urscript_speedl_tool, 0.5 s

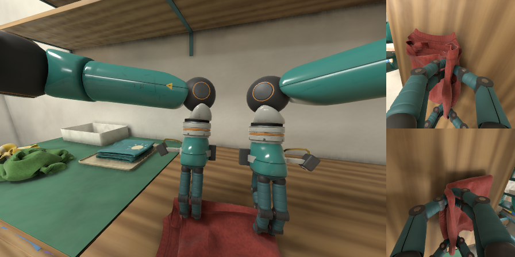R 130 226 191, -4 96 -26, -17 -26 -95, 0, tips 0 -8 144, 12 9 148, -12 9 147. L -1 224 220, -5 96 -26, 17 26 95, 3, tips 0 10 145, 12 -9 148, -12 -9 147. Base. Head 18 14. Camera 284, 0 24 97, 100 0 0

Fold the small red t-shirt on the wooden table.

speedl(in_tool([0.000, -0.001, 0.002, 0.02, 0.00, 0.00]), a=5) # right
rq_move(255) # right
set_thumb([0.000, 0.000, 0.000]) # right
set_index([0.000, 0.000, 0.000]) # right
set_middle([0.000, 0.000, 0.000]) # right
speedl(in_tool([0.000, -0.001, 0.003, 0.00, 0.00, 0.00]), a=5) # left
rq_move(255) # left
set_thumb([0.000, 0.000, 0.000]) # left
set_index([0.000, 0.000, 0.000]) # left
set_middle([0.000, 0.000, 0.000]) # left
set_base([0.000, 0.000, 0.000])
set_head([0.00, 0.00])
